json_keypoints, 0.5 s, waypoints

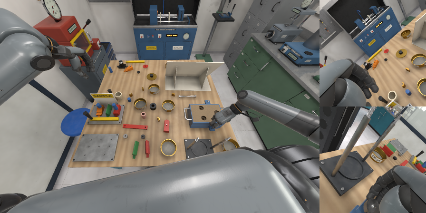R 317 -421 957, 0 1 -100, -11 99 1, 21, tips 16 28 123, 25 64 124, 6 66 125, -13 40 61. L 547 216 1286, 1 0 -100, -97 26 -1, 26, tips 16 -25 124, 25 -68 124, 6 -68 125, -13 -40 67. Base. Head -11 57. Camera 119 -14 1588, 54 -11 -84, -20 -98 0
{"right": {"points": [316.5, -422.8, 1077.3, 319.0, -441.6, 957.1, 314.6, -401.3, 957.5], "thumb": [16.4, 28.1, 123.2], "index": [25.1, 64.4, 124.2], "middle": [5.6, 65.9, 124.6], "ring": [-13.2, 40.3, 61.3]}, "left": {"points": [545.9, 216.3, 1405.7, 524.3, 222.0, 1285.5, 569.1, 210.1, 1285.8], "thumb": [16.4, -25.3, 123.6], "index": [25.5, -68.2, 124.5], "middle": [5.6, -68.0, 124.9], "ring": [-13.1, -40.4, 66.5]}, "base": [0.0, 0.0, 0.000], "head": [-0.197, 0.990]}

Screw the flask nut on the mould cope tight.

{"right": {"points": [318.8, -423.2, 1078.3, 302.5, -437.6, 958.2, 335.3, -406.8, 958.5], "thumb": [16.0, 25.3, 123.3], "index": [25.2, 66.9, 124.4], "middle": [5.6, 69.0, 123.9], "ring": [-13.2, 40.3, 62.3]}, "left": {"points": [545.7, 216.2, 1405.9, 524.2, 221.9, 1285.7, 569.1, 210.0, 1286.1], "thumb": [17.2, -25.5, 123.5], "index": [25.4, -68.3, 124.4], "middle": [5.6, -68.1, 124.9], "ring": [-13.1, -40.4, 66.6]}, "head": [-0.195, 0.989]}
